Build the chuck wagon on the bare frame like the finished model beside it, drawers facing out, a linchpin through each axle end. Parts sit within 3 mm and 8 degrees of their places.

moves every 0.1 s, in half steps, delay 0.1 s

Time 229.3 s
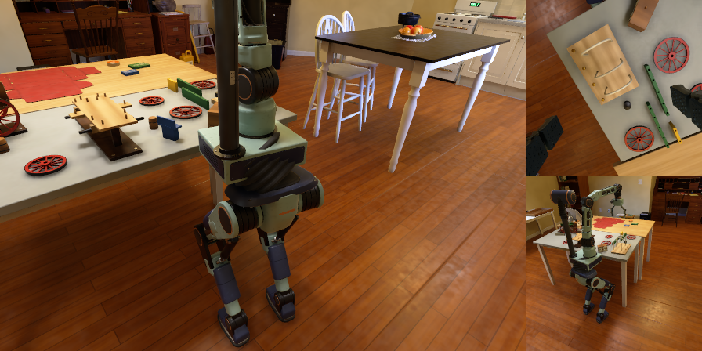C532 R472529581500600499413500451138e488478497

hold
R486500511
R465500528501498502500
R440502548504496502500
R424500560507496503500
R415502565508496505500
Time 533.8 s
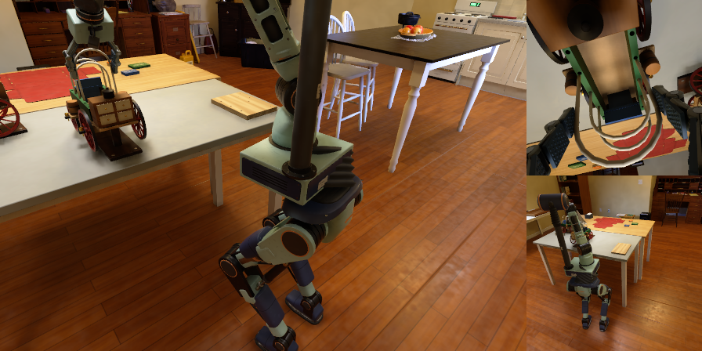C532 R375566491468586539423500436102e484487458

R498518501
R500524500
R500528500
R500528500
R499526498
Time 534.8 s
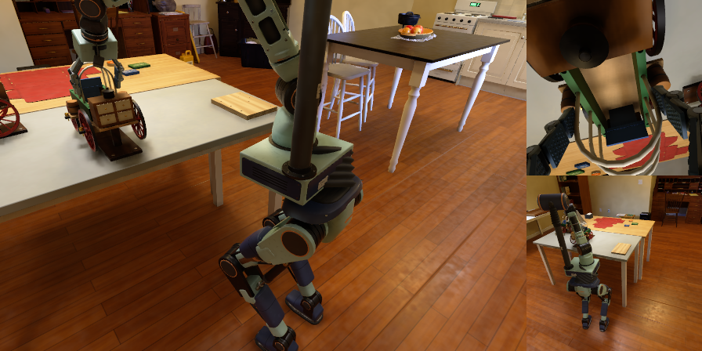C532 R375577491467586538424500435102e481489457

hold
hold
R500502500500500500513
hold
hold
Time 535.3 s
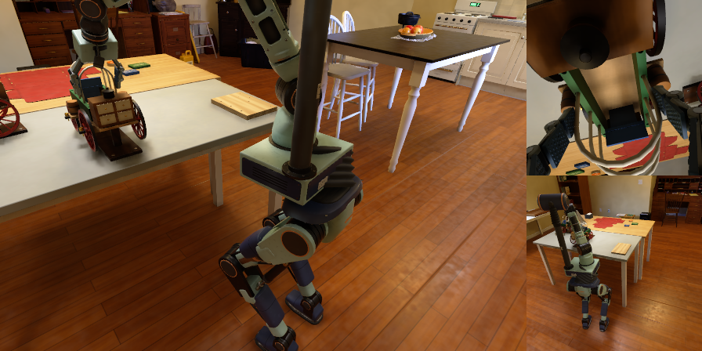C532 R375578491467586538424500435105e481489457

hold
hold
hold
R504488495
R511464484
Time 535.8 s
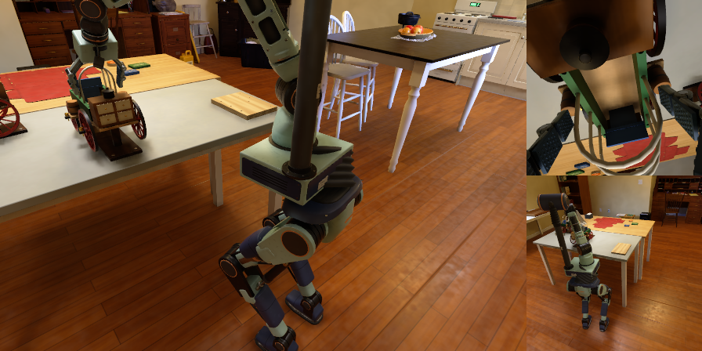C532 R375577491467586538424500435116e481489457

R518442475
R521428476
R516418481
R509404488
R502408499
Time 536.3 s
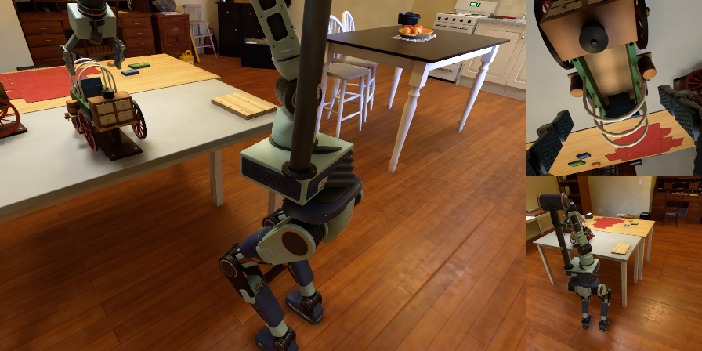C532 R379559486467586538424500435116e489485457

R491424512
R481452523
R474480530
R479498527
R489502513
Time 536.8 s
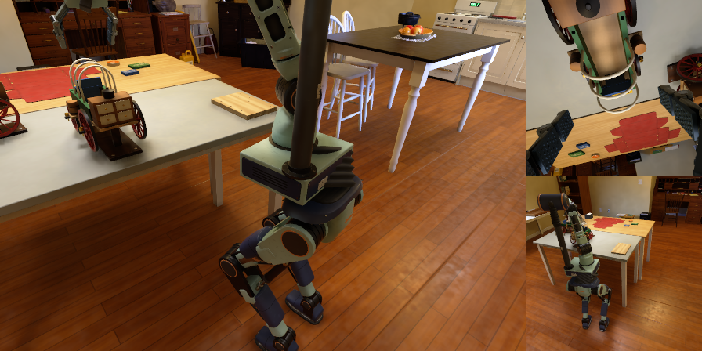C532 R375545490467586538424500435116e487486459

hold
hold
hold
hold
hold
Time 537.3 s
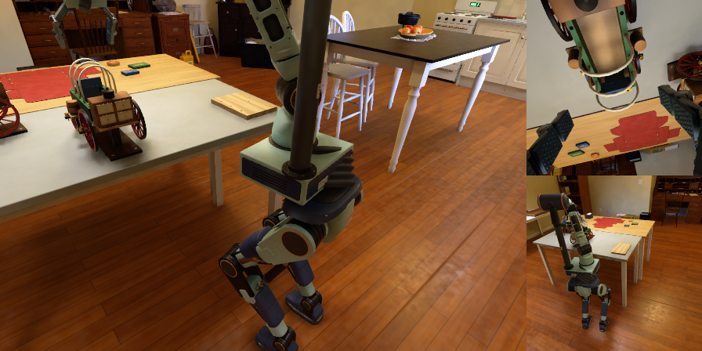C532 R374545491467586538424500435116e485486459

hold
hold
hold
hold
hold
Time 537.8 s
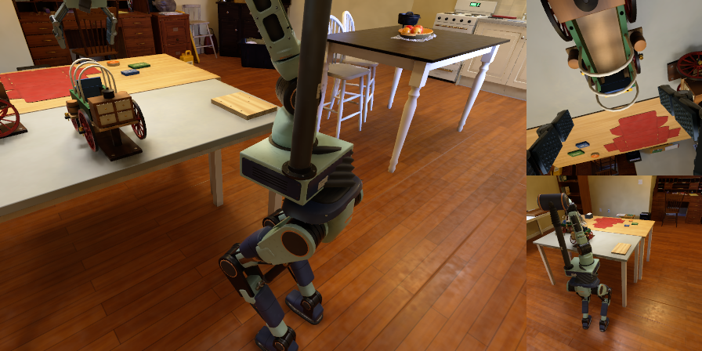C532 R374545491467586538424500435116e485486459

done
